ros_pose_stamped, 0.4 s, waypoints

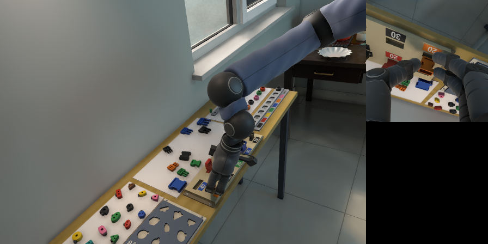R 643 -143 61, 36 -3 -93, -25 96 -13, 20, tips 0 -22 177, 15 19 178, -15 22 178. Base. Camera 304 387 691, 53 -66 -53, -83 -54 -16
pose: {position: {x: 0.6427, y: -0.1434, z: 0.0609}, orientation: {x: -0.134, y: 0.974, z: -0.040, w: 0.180}}
gripper: {position: 0.0202}
thumb: {thumb_x: 0.0000, thumb_y: -0.0223, thumb_z: 0.1766}
index: {index_x: 0.0152, index_y: 0.0187, index_z: 0.1775}
middle: {middle_x: -0.0152, middle_y: 0.0222, middle_z: 0.1783}
base: {forward: 0.0000, left: 0.0000, turn_left: 0.000}

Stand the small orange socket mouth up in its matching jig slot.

pose: {position: {x: 0.6408, y: -0.1436, z: 0.0571}, orientation: {x: -0.133, y: 0.974, z: -0.039, w: 0.178}}
gripper: {position: 0.0054}
thumb: {thumb_x: 0.0000, thumb_y: -0.0197, thumb_z: 0.1757}
index: {index_x: 0.0152, index_y: 0.0185, index_z: 0.1774}
middle: {middle_x: -0.0152, middle_y: 0.0181, middle_z: 0.1768}
